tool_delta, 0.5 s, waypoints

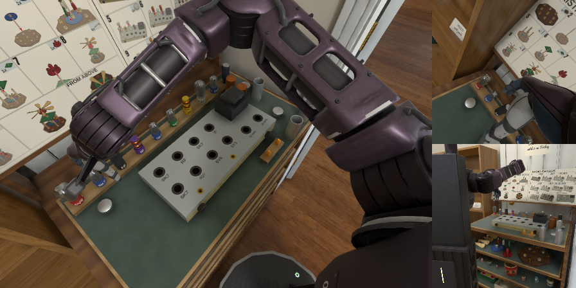R -247 411 216, 0 100 0, -90 0 43, 77, tips 13 -6 104, 20 82 106, 5 85 105, -8 34 56, -18 33 51. Base. Camera 614, -1 83 56, 100 1 0

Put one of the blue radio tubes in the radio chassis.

R512551538500500491470t500516500i500487500m500485500r500500500l500500500 B500500500
